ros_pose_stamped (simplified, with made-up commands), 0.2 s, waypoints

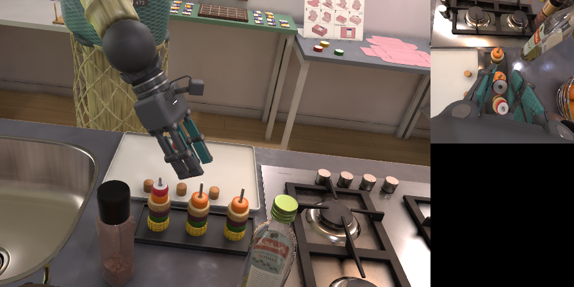R 1003 -163 179, 43 37 -82, 65 -76 0, 32. Base. Camera 1476 -419 592, -70 44 -56, 46 88 11
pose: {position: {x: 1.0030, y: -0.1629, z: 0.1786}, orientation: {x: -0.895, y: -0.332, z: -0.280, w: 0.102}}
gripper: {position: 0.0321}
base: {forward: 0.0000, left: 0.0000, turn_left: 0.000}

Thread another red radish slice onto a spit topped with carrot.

pose: {position: {x: 1.0119, y: -0.1549, z: 0.1777}, orientation: {x: -0.895, y: -0.331, z: -0.281, w: 0.102}}
gripper: {position: 0.0303}
base: {forward: -0.0002, left: 0.0000, turn_left: 0.000}
